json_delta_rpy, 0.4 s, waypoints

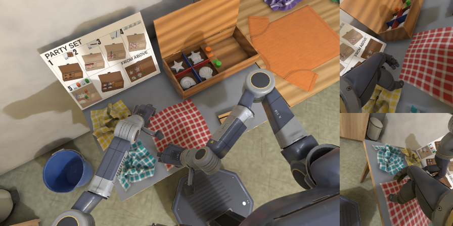R 320 130 67, 0 0 -100, 70 72 0, 46, tips 15 15 125, 23 76 125, 6 76 126, -10 40 66, -22 39 59. L 522 131 65, 0 0 -100, -71 70 0, 44, tips 15 -16 125, 24 -76 126, 6 -76 125, -10 -40 66, -21 -39 60. Base. Camera 240 165 946, 29 -14 -95, -47 -88 -1

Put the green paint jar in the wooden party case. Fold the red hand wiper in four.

{"right": {"position": {"x": 1.2, "y": 4.7, "z": -29.0}, "rotation": {"roll": 0.0, "pitch": -0.1, "yaw": -0.2}, "grip": 0.35, "thumb": {"thumb_x": 0.0, "thumb_y": 7.5, "thumb_z": -0.5}, "index": {"index_x": 0.0, "index_y": -3.7, "index_z": -0.5}, "middle": {"middle_x": 0.0, "middle_y": -3.7, "middle_z": -0.5}, "ring": {"ring_x": -0.1, "ring_y": 0.0, "ring_z": -0.3}, "little": {"little_x": 0.4, "little_y": 0.0, "little_z": -0.6}}, "left": {"position": {"x": 0.7, "y": 2.4, "z": -26.5}, "rotation": {"roll": 0.1, "pitch": 0.0, "yaw": 0.0}, "grip": 0.39, "thumb": {"thumb_x": 0.0, "thumb_y": -4.3, "thumb_z": -0.5}, "index": {"index_x": 0.0, "index_y": 2.4, "index_z": -0.1}, "middle": {"middle_x": 0.0, "middle_y": 1.8, "middle_z": -0.5}, "ring": {"ring_x": 0.0, "ring_y": -0.1, "ring_z": 0.4}, "little": {"little_x": 0.6, "little_y": 0.7, "little_z": 0.3}}, "base": {"forward": 0.3, "left": -0.7, "turn_left": 0.0}}
